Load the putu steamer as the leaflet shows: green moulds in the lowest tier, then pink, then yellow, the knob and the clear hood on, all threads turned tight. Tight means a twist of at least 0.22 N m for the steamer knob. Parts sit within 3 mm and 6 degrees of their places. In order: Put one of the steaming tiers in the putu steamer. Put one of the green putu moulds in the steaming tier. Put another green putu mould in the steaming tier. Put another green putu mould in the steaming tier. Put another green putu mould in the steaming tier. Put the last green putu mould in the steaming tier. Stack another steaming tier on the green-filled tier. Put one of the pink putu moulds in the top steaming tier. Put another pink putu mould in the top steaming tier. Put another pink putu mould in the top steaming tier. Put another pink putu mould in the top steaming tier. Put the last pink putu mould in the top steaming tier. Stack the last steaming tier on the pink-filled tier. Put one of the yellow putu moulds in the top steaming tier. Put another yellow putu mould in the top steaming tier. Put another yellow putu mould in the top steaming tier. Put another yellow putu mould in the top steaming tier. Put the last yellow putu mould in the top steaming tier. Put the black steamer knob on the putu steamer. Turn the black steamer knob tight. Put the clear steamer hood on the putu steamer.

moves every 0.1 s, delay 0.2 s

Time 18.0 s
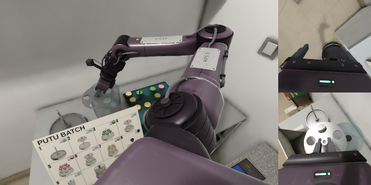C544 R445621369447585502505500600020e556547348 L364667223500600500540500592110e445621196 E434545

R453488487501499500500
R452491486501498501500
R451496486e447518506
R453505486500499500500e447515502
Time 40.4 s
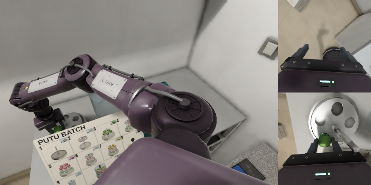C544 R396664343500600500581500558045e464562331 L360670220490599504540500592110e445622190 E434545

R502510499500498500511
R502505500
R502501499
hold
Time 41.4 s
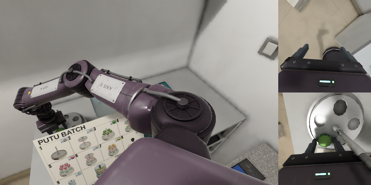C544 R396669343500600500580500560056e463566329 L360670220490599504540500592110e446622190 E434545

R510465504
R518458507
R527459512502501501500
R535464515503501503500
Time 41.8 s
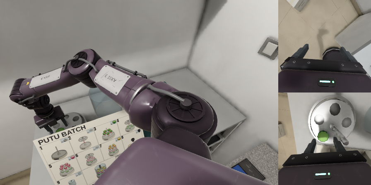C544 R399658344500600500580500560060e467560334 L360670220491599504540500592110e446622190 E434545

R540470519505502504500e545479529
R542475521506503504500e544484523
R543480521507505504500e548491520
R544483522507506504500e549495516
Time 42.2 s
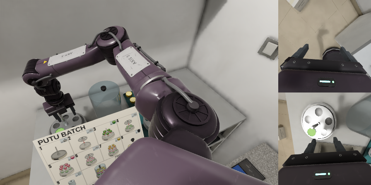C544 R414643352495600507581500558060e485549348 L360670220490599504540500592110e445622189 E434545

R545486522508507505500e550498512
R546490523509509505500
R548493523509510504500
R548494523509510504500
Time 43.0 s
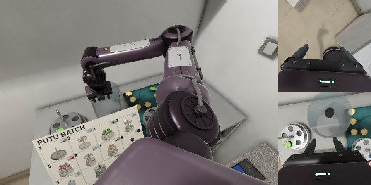C544 R454634373486592536594500535060e532550357 L359670220490599504540500592110e445622190 E434545

R549501521510512502500
R550502519510512502500e541517479
R551504518509512501500e540518476
R551505517508511501500e537514472
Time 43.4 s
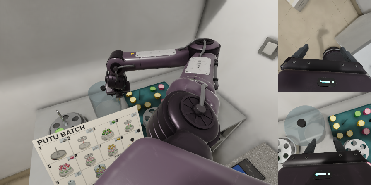C544 R476634384491585552598500518060e553558350 L359670220490599504540500592110e444622190 E434545

R552506514508510500500e536509469
R553508512507510500500e533505466
R552509511506510500500e530502466
R552511509505509500500e526496467
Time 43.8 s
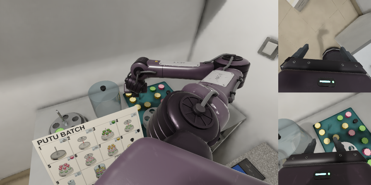C544 R499637391499578563600500501060e571565337 L359670220490599504540500592110e444622189 E434545

R551512507503507500500e522489470
R551514505502506500500e518486473
R550516503501505500500e512480481
R550517501499504500500e505467495
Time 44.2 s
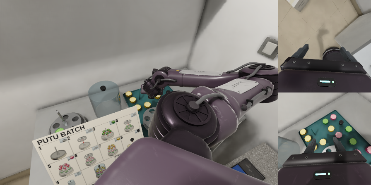C544 R522643396508574566599500488060e583563322 L359670220490599504540500592110e444622190 E434545

R549519499497502501500e501467500
R547522499495500501500e498474501
R545525498493498501500e496483505
R542528497492497502500
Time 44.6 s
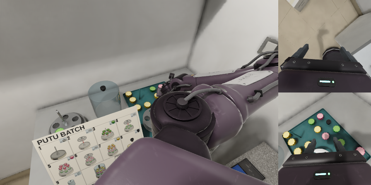C544 R544652397511576564599500483060e587550317 L359670220490599504540500592110e444622190 E434545

R536533496492497502500
R528536496493497501500
R516530497e495514511
R506521498
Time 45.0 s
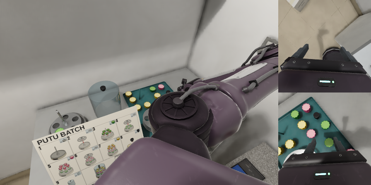C544 R561666396507584554599500487060e585546319 L359670220490599504540500592110e443622190 E434545

R501510498
hold
hold
hold
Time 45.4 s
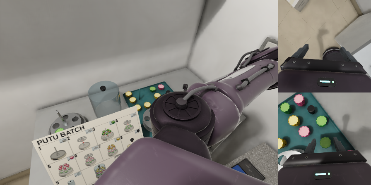C544 R564674396506585553599500488060e583551323 L359670220490599504540500592110e443622189 E434545

hold
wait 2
R500500498
hold
R500499499
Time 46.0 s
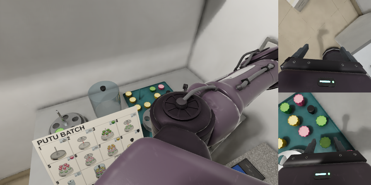C544 R564674396506585553599500488060e583551323 L359670220490599504540500592110e443622189 E434545

R500499499
hold
R501503499
R501510499500499500500
R500515499
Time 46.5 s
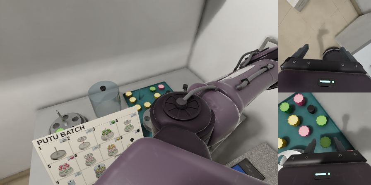C544 R564675396506585553599500488060e583552323 L359670220490599504540500592110e443622189 E434545

R501514500e503522494
R501511499e511528480
Re508519484
R500500497
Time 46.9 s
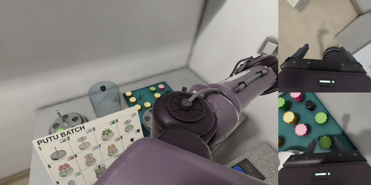C544 R564681396506585553599500489060e583557323 L359670220490599504540500592110e444622189 E434545

hold
R500499500500500500481
hold
R501499499
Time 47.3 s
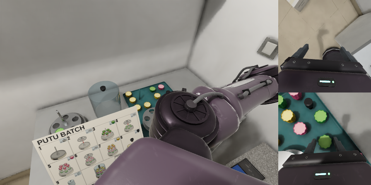C544 R564682396506585553599500489060e585562319 L359670220490599504540500592110e443622189 E434545

hold
R500499498
hold
R500494499500500500494
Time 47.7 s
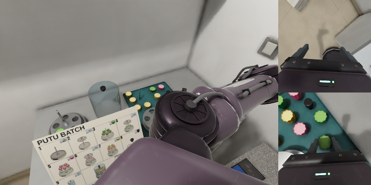C544 R564682396506585553599500489045e585562319 L359670220490599504540500592110e443622189 E434545

R500484499500499500500
R496472499500496500500
R488461499500492500500e506475490 Le498500500
R478457499500488500500e505475489
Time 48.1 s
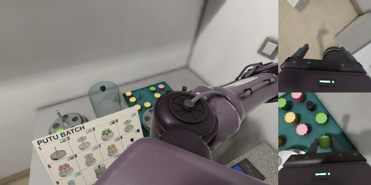C544 R564677395505585553600500490045e585559318 L359670220490599504540500592110e443622189 E434545

R468459498501486500500e501476495
R461463498501485500500e495471504
R456468498500484500500e492475509
R453472497500483501500e494485506
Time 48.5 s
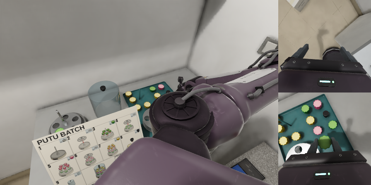C544 R552659395495585553600500509045e587547315 L359670220490599504540500592110e443622190 E434545

R452474495500483501500e496492504
R452476493500483500500e495495507
R450478493500483500500e494496510
R449480493500483500500e493500513
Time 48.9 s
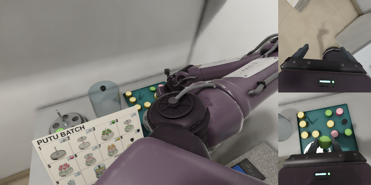C544 R531647394482585550594500535045e585539317 L359670220490599504540500592110e443622189 E434545

R449482492500482500500e492502515
R448483492500482501500e489502518
R448484491500482501500e488506520
R448484491500482500500e486508522
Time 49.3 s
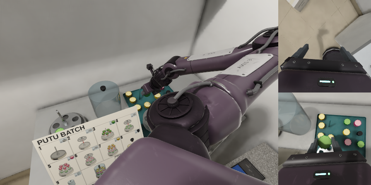C544 R508638391469585543581500559045e582539322 L359670220490599504540500592110e443622190 E434545

R449485491500482500500e483509524
R448488490500482500500
R447489491500482501500
R448491491500482500500
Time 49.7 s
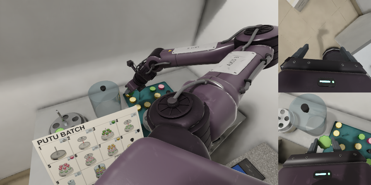C544 R484632387458585533561500579045e576542331 L359670220490599504540500592110e443622189 E434545

R448492490500482500500
R448493490500483500500
R447495490501483500500
R447498490501483501500
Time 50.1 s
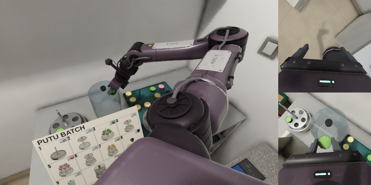C544 R461629383451585519537500593045e564547343 L359670220490599504540500592110e444622189 E434545

R448500491500483501500
R449502491500484500500
R449504490501484500500
R449507490501484500500e447514510
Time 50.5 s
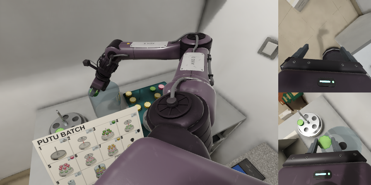C544 R437629380447585506511500599045e547554353 L359670220490599504540500592110e444622189 E434545

R450510490500485500500
R452514489500485500500
R456521488501486500500
R459526488501486501500
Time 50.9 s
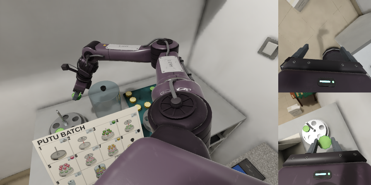C544 R414633376448585492486500599045e524561357 L359670220490599504540500592110e444622189 E434545

R464533487500487501500
R470538487500488500500
R479542488501489500500
R488537492501492501500
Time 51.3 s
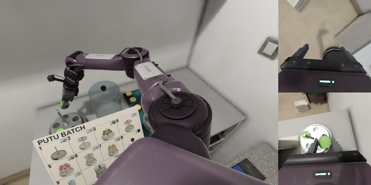C544 R396647371450585481465501594045e500567354 L360670220490599504540500592110e445622189 E434545

R496527495
R501516498
R503506499501500500500
hold
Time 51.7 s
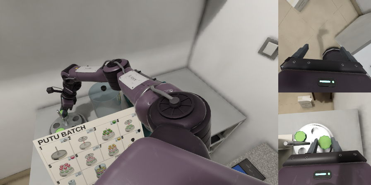C544 R391662368452585477456500590045e485574346 L360670220490599504540500592110e445622190 E434545

R502498498
hold
R501501497
R501506497499500500500
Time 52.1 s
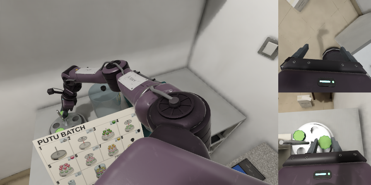C544 R391663368452585477456499590045e484575345 L360670220490599504540500592110e445622190 E434545

R501510497
R500510497
R501507498500500500511
hold
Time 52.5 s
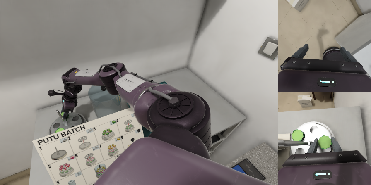C544 R391667368452585476456500590045e482576343 L360670220490599504540500592110e445622190 E434545

hold
hold
hold
hold
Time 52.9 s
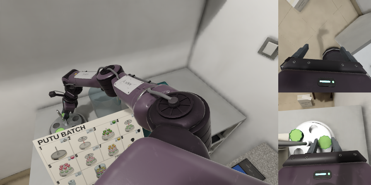C544 R390668368452585476456501590045e480577342 L360670220490599504540500592110e445622190 E434545

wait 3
R502498497
R503498496
R503498496
hold
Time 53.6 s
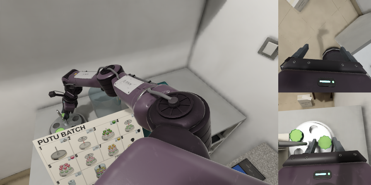C544 R390668368452584476456500590056e480577342 L360670220490599504540500592110e445622190 E434545

hold
R502488498501500500504
R503477499500501501500
R507465505499504504500
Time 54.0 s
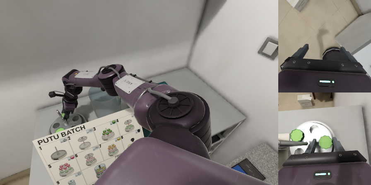C544 R391668367452585476456500590056e481577343 L360670220490599504540500592110e445622190 E434545

R513457510497507507500
R519454514496509508500
R524456515497510508500
R529460515498512508500
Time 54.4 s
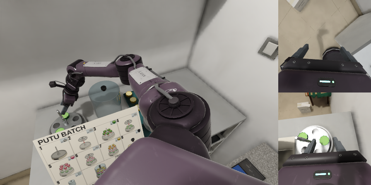C544 R394651371444580478463500593060e495572351 L360670220490599504540500592110e445622190 E434545

R535465515498513508500
R540471514498514507500
R545478513499514506500
R548484511499515505500
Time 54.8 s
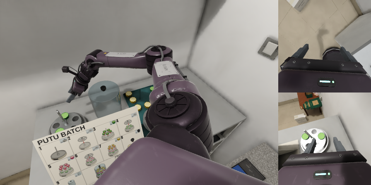C544 R408635379432572488482499598060e520567357 L360670220490599504540500592110e445622189 E434545

R549488510499516504500
R550491509500516504500
R551494507501517503500
R552496506501518502500e535476481
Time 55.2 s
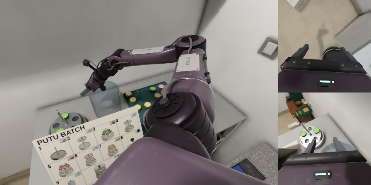C544 R429628384426567505507500600060e544557354 L359670220490599504540500592110e444622189 E434545

R553498506500518501500e532478479
R553500505500518501500
R554503503500518500500
R553503502500518500500
